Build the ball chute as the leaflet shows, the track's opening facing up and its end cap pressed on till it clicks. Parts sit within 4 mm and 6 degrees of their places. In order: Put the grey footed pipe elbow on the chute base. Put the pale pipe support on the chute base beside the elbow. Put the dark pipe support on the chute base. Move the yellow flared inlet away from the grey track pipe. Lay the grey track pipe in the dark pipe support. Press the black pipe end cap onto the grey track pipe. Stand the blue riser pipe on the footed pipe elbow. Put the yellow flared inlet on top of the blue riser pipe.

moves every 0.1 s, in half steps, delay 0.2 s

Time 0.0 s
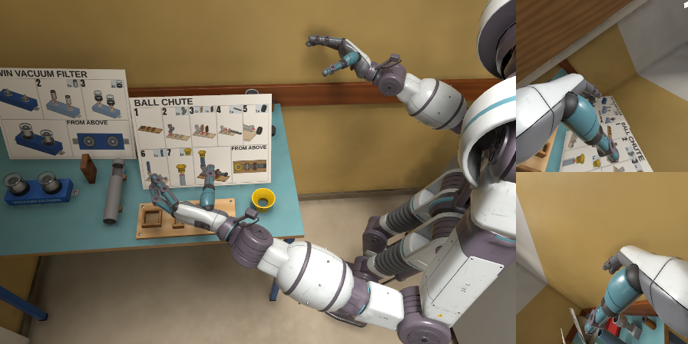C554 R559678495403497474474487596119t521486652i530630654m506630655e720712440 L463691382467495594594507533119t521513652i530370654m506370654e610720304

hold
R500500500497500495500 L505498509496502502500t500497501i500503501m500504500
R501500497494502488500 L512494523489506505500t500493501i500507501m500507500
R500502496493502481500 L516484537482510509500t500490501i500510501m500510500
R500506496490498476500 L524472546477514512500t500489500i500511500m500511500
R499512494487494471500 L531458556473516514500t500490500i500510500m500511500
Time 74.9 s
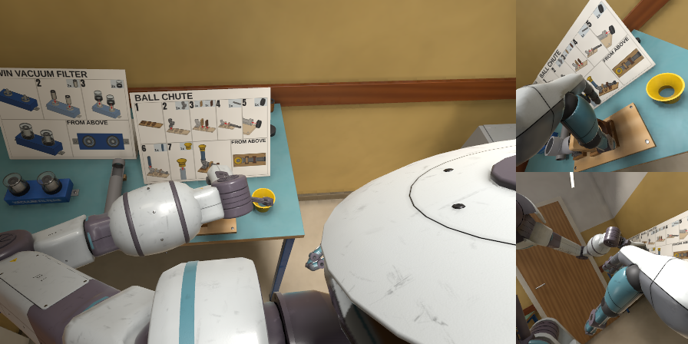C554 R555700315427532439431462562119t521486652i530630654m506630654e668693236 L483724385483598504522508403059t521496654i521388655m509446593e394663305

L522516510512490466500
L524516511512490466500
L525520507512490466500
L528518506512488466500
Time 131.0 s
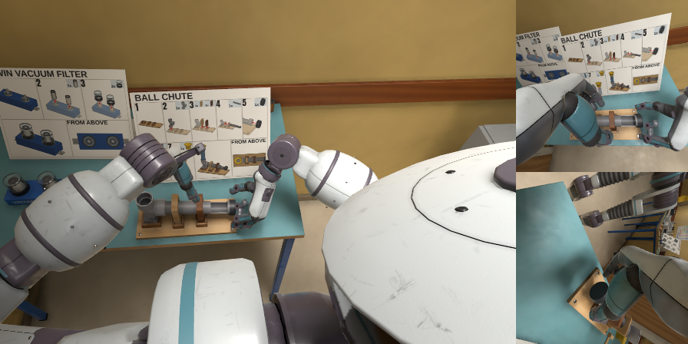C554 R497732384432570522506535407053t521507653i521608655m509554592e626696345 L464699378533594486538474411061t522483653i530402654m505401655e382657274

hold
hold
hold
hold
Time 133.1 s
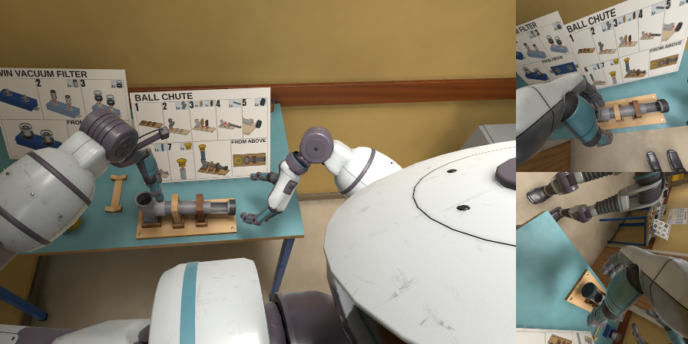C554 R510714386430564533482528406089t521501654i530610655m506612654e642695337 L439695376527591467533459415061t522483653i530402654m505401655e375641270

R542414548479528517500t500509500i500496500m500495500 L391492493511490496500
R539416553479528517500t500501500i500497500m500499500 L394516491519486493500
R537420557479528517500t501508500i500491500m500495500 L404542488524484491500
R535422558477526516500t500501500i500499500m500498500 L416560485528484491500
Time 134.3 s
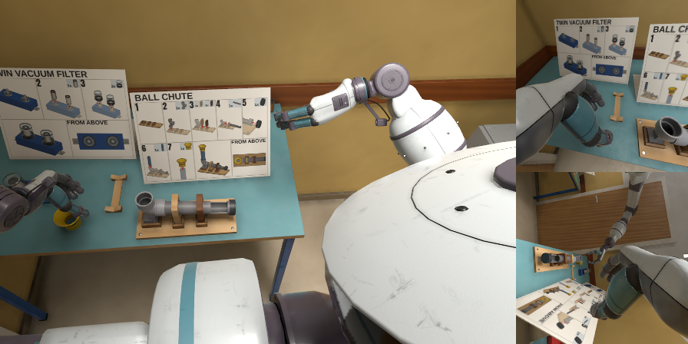C554 R532667422433563539432468434066t521515654i530601655m506601654e648686344 L391713371543589514552488416061t522483653i530402654m505401655e370593250

R514470564468518512500
R513476563468518512500
R510482564469518510500
R506488562467518509500
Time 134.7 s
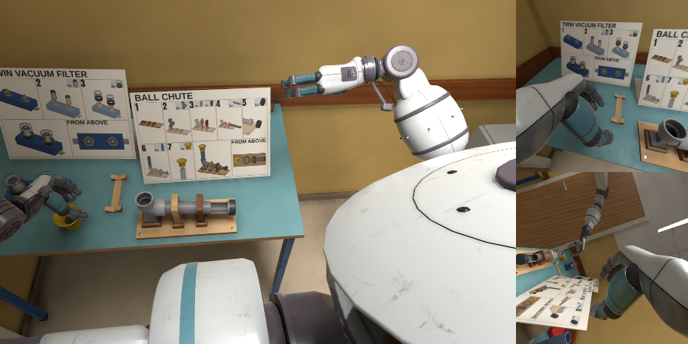C554 R536660435432565533428448454066t521515654i530601655m506601654e644684349 L390714371544588518553491416061t522483653i530402654m505401655e371593250

R503494561467518509500
R501500560467518509500
R501502549475514506500
R500502524488508503500
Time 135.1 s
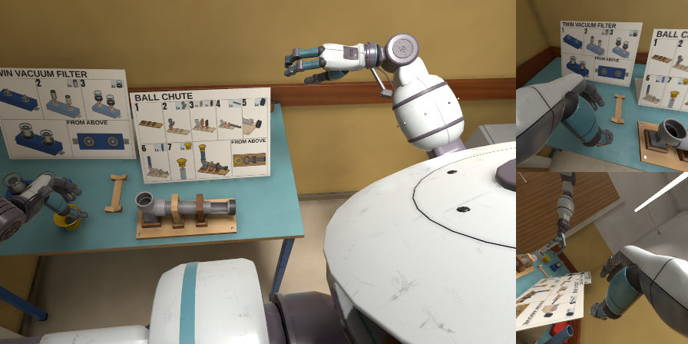C554 R537658449431567525428434478066t521515654i530601655m506601654e640681354 L390714371544588518553491416061t522483653i530402654m505401655e371593250

hold
hold
hold
hold
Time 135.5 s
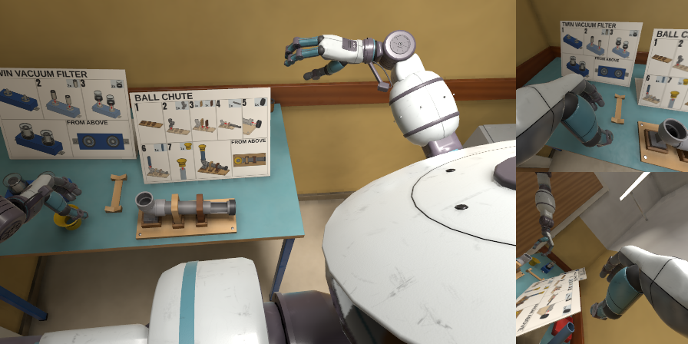C554 R537658453430568522429431488066t521515654i530601655m506601654e638681355 L390714371544588518553491416061t522483653i530402654m505401655e371593250

hold
R501504503
R500504504
hold
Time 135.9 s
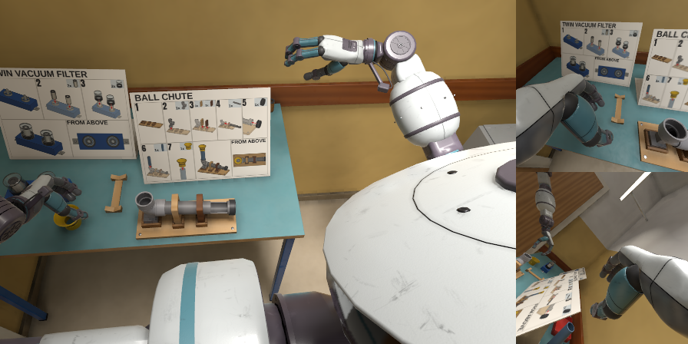C554 R537658453430568523429431488066t521515654i530601655m506601654e639681355 L390714371544588518553491416061t522483653i530402654m505401655e371593250

hold
hold
R498508523486506502500
R495514548470512504500
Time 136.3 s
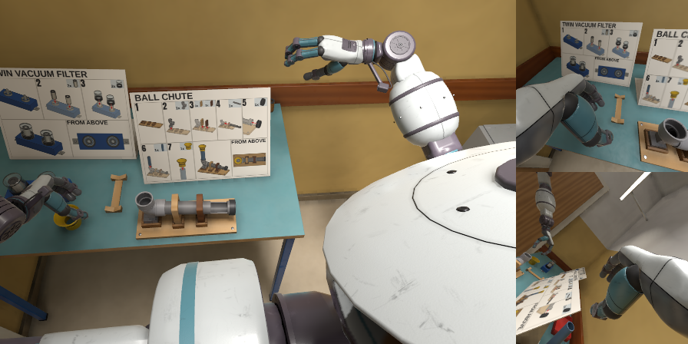C554 R537658454430568523429431488066t521515654i530601655m506601654e638681355 L390714371544588518553491416061t522483653i530402654m505401655e371593250

R492520560464514506500
R490524559464514506500
R488532554463514503500
R486532553464516501500
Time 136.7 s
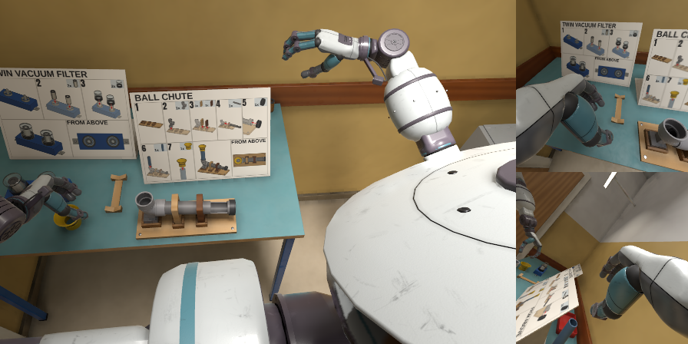C554 R536663464429569512432428511066t521515654i530601655m506601654e632678360 L390714371544588518553491416061t522483653i530402654m505401655e371593250

R483538552464516501500 L500498500
R480542548465514499500e474482523
R476548546466514497500e473480525
R474552545464514497500e467480524
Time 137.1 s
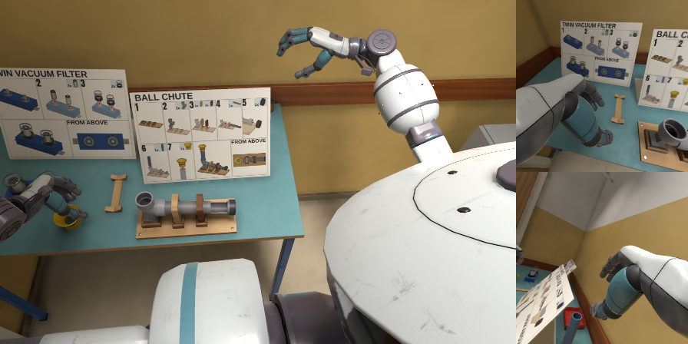C554 R532671475429570499435434537066t521515654i530601655m506601654e626674366 L390714371544588518553491416061t522483653i530402654m505401655e371593250

R472556542465514495500e463480523
R468560536466514493500
R465562532465514490500
R461566528465514490500
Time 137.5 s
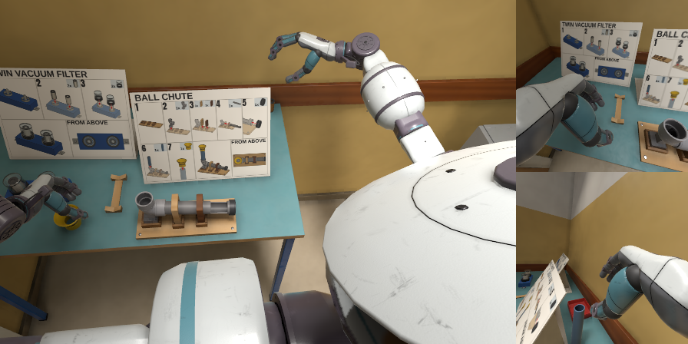C554 R526683483430570487437449559066t521515654i530601655m506601654e617670372 L390714371544588518553491416061t522483653i530402654m505401655e371593250

R459566523466512488500
R456570515467512485500
R455566508468510483500
R456564499471508482500
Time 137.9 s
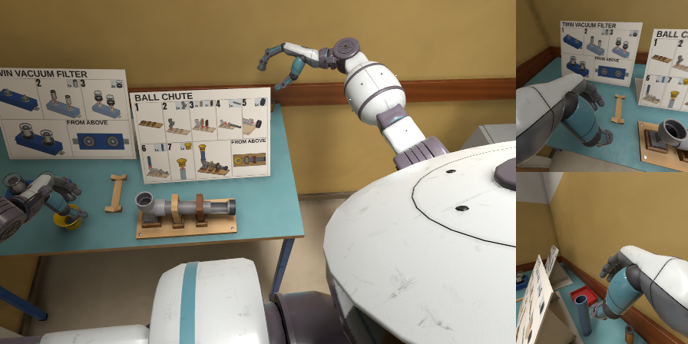C554 R518698487434570473440472575066t521515654i530601655m506601654e605664377 L390714371544588518553491416061t522483653i530402654m505401655e371593250

R460556495477508483500
R465546490481506484500
R472534489485504489500
R480522491491502491500
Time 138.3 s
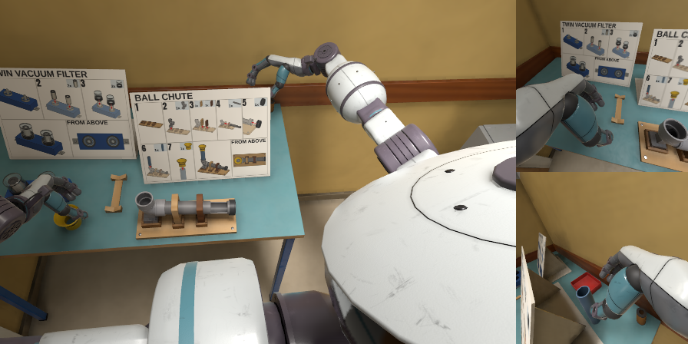C554 R510710486440571462442494581066t521515654i530601655m506601654e594659380 L390714371544588518553491416061t522483653i530402654m505401655e370593250

R492514494
hold
hold
hold
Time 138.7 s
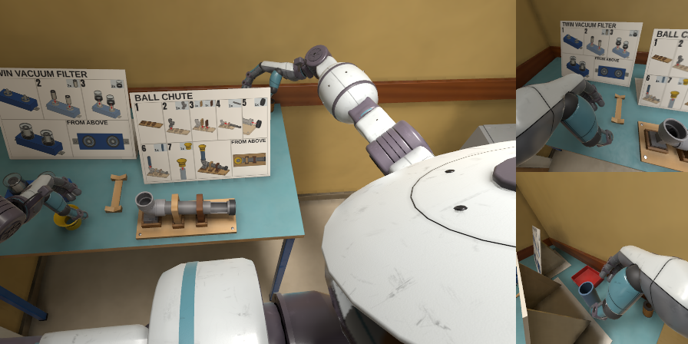C554 R507713484442571460443500582066t521515654i530601655m506601654e591658381 L390714371544588518553491416061t522483653i530402654m505401655e371593250

hold
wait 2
R499500497
hold
R501502498
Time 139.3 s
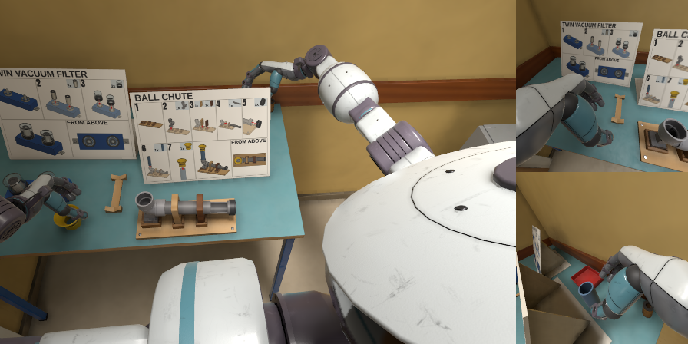C554 R507713484442571460443500582066t521515654i530601655m506601654e591659380 L390714371544588518553491416061t522483653i530402654m505401655e370593250

hold
hold
R487506494t500502500i500498500m500498500
R475514488t500505500i500495500m500495500
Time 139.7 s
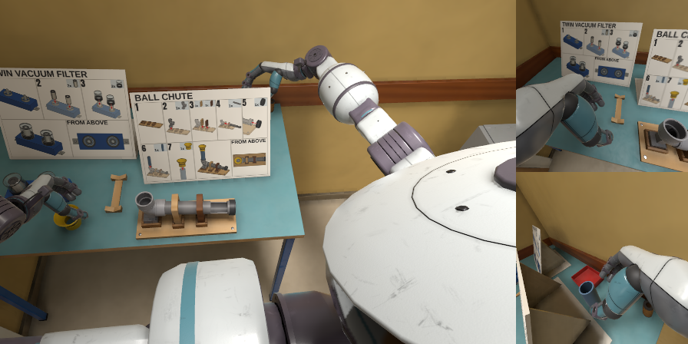C554 R507713484442571460443500582066t521515654i530601655m506601654e592659380 L390714371544588518553491416061t522483653i530402654m505401655e371593250

R470522484t500506500i500496500m500498500
R472526485t500501500i500499500m500499500
R474526484500498500500t500501500i500499500m500499500
R481524484t500507499i500494500m500496500
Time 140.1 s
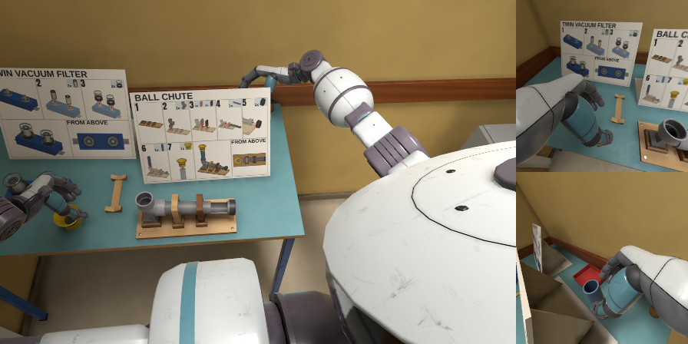C554 R501717481442571460443500582058t522519654i530597655m506598654e589662379 L390714371544588518553491416061t522483653i530402654m505401655e371593250

R487518490t500501500i500499500m500499500
R490514493
Rm500501500e503500499
R498502499
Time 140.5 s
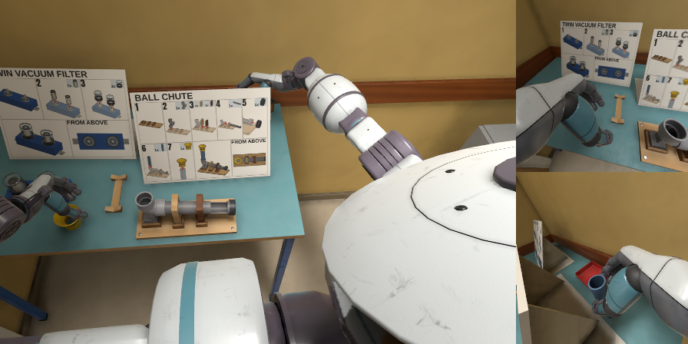C554 R498722479443571459442500581054t522521653i530595655m506596654e587664378 L390714371544588518553491416061t522483653i530402654m505401655e371593250

hold
hold
Rt500504500i500496500m500496500
Rt500506500i500495500m500495500
Ri500495500m500495500
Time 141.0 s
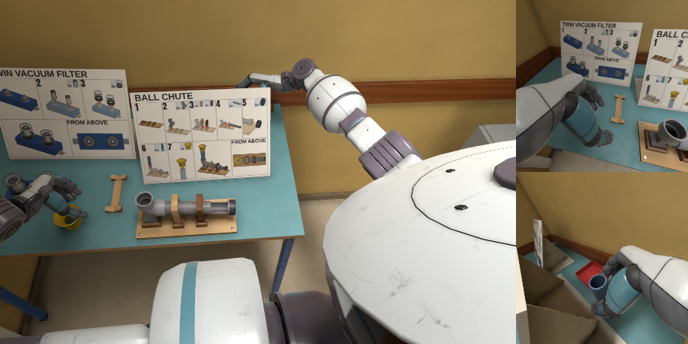C554 R498722478443571459442500581056t521520654i530596655m506596654e588664378 L390714371544588518553491416061t522483653i530402654m505401655e371593250

Rt500505500i500495500m500495500
Rt500505500i500495500m500495500
Rt500505500i500495500m500495500
Rt500505500i500495500m500495500
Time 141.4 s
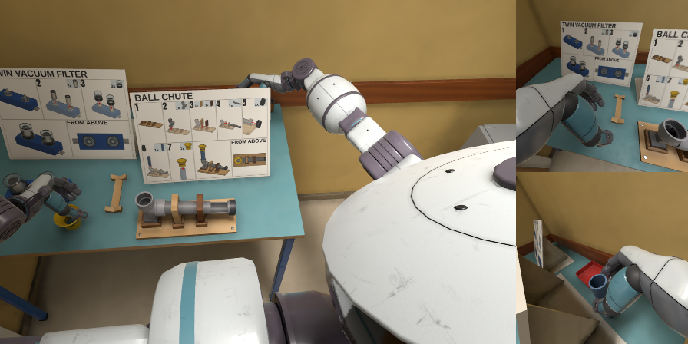C554 R498722478443571459442500581044t522526654i530590655m506590654e588664378 L390714371544588518553491416061t522483653i530402654m505401655e371593250

Rt500505500i500495500m500495500
Rt500501499i500495500m500495500
Rt500504499i500498500m500499500
Rt500510498i500496499m500499499
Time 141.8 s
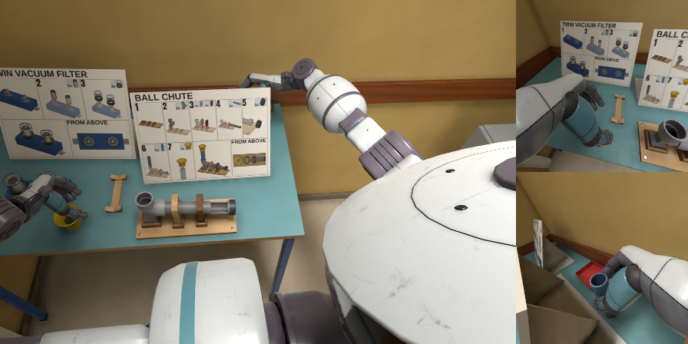C554 R498722478443571459442500581035t522530654i530585655m506585655e588664378 L390714371544588518553491416061t522483653i530402654m505401655e371593250

Rt501516497i500494498m500498499
Rt501516496i500492497m500496498
Rt501515496i500490497m500494498
hold
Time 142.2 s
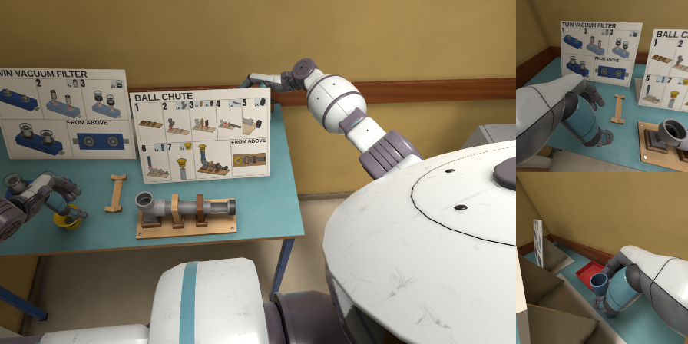C554 R498722478443571459442500581033t521531653i530584655m506585655e588664378 L390714371544588518553491416061t522483653i530402654m505401655e371593250

Rt501514497
hold
R500486500
R500462500
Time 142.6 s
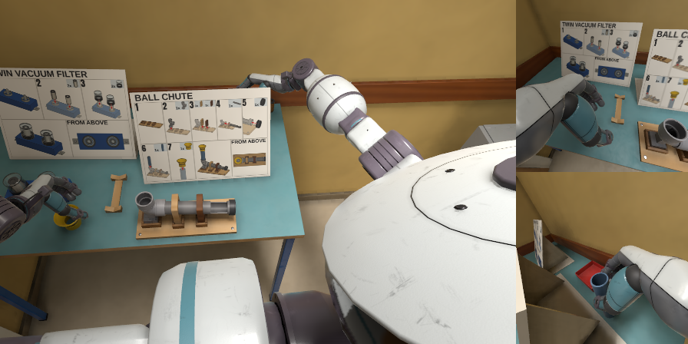C554 R498722478443571459442500581032t521532653i530584654m506585654e588664378 L390714371544588518553491416061t522483653i530402654m505401655e371593250

R498436499502502501500
R494418499503504499500
R487408500503506497500e540484508
R477398502505506498500e532472512
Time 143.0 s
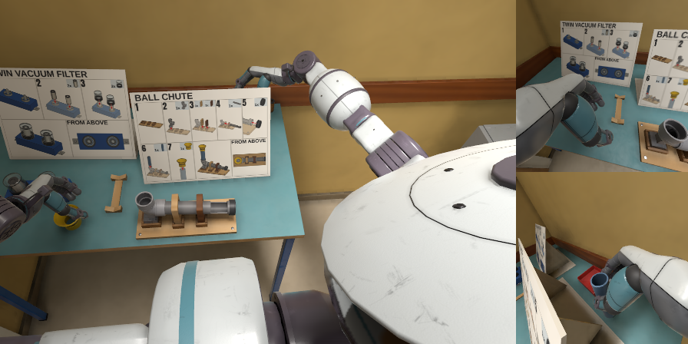C554 R497710479443572461443499582032t521532653i530584654m506585654e594664378 L390714371544588518553491416061t522483653i530402654m505401655e371593250

R471396500504504500500e519468516
R464400497503504499500
R461398498503504499500
R461396493503504497500
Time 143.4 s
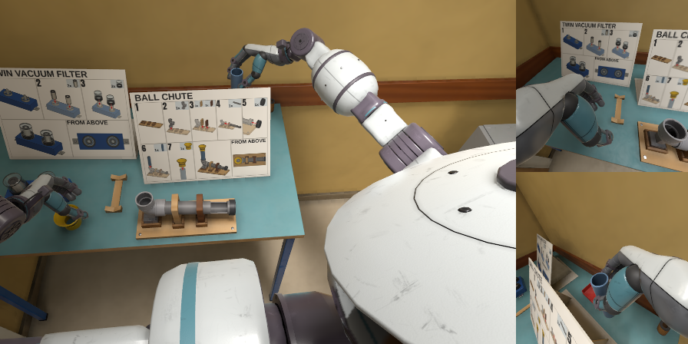C554 R491688479442574466447497585032t521532653i530584654m506585654e599658381 L390714371544588518553491416061t522483653i530402654m505401655e371593250

R460400486503504497500
R456402480503504499500
R454406470504504500500e500464513
R454408461504504500500e507464514
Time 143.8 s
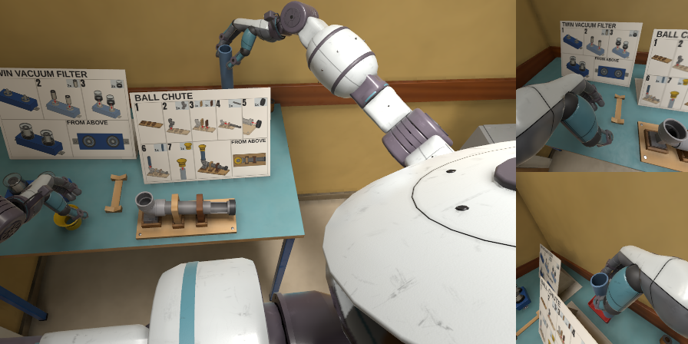C554 R482666477442576470449496586032t521532653i530584654m506585654e599650384 L390714371544588518553491416061t522483653i530402654m505401655e370593250

R456416448504504500500t502515497i499491498
R455426435504504500500
R457438423504504500500
R462448412504504500500
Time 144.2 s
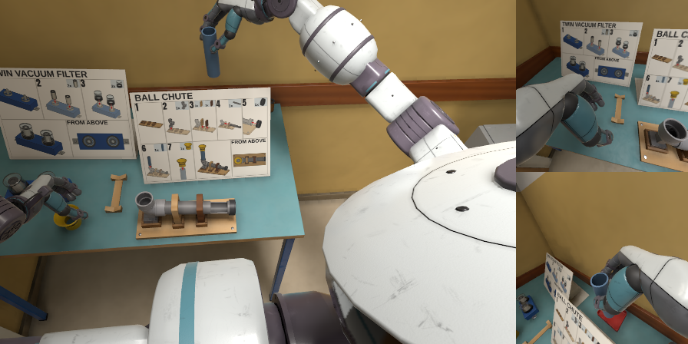C554 R472648466442577475453493588032t521532653i530584654m505585654e601644386 L390714371544588518553490416061t522483653i530402654m505401655e370593250

R465468404504504500500
R466480398504504500500
R467494394504502500500
R469506395504502502500e508522493
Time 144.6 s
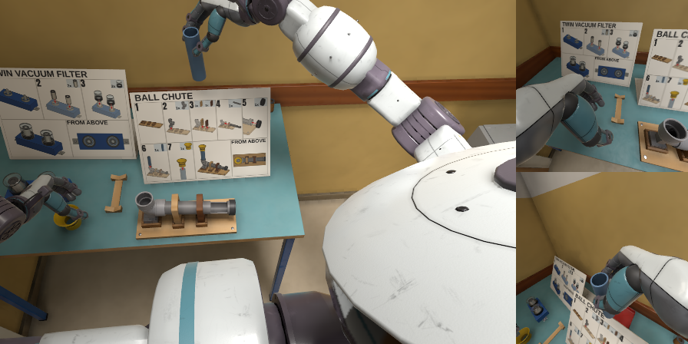C554 R464640446441578480456490589032t522532653i530584654m505585654e603646386 L390714371544588518553491416061t522483653i530402654m505401655e370593250

R470516398502502501500
R472522399502500501500
R470528398502500501500
R469536402502500501500
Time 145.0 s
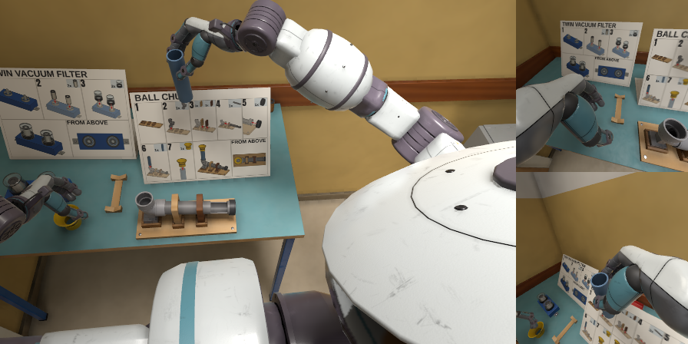C554 R457643424440578484458487590032t522532653i530584654m505585654e604652383 L390714371544588518553491416061t522483653i530402654m505401655e371593250

R468540403502500501500
R466548407502500501500e479542479
R464552411501500503500e476544476
R463556414e471548471
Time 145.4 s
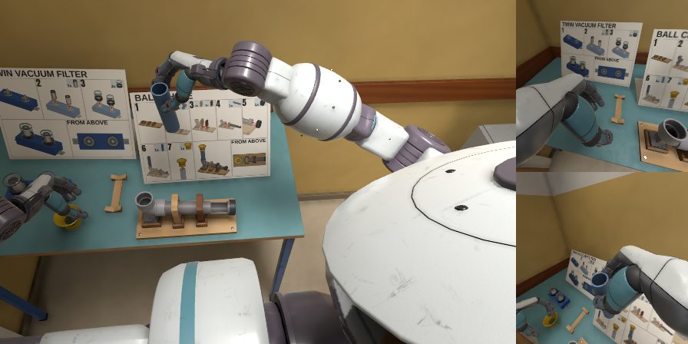C554 R450652403439578486459485590032t522532653i530584654m505585654e600662379 L390714371544588518553491416061t522483653i530402654m505401655e371593250

R460562420499498502500e469552468
R458566425499498502500e468554465
R458570434499498502500e470554464
R462572445498498504500e477550463
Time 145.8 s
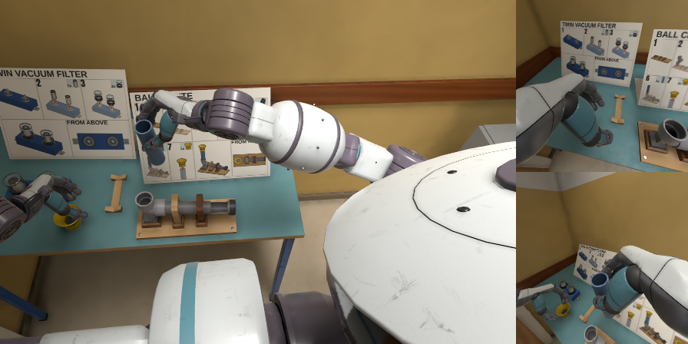C554 R441665386438577485459484590032t522532653i530584654m505584654e593673372 L390714371544588518553491416061t522483653i530402654m505401655e371593250

R468570459498496504500e486544465
R478566472498496504500e495538469
R487554485498496504500e502528477
R493542492497498503500e506520483
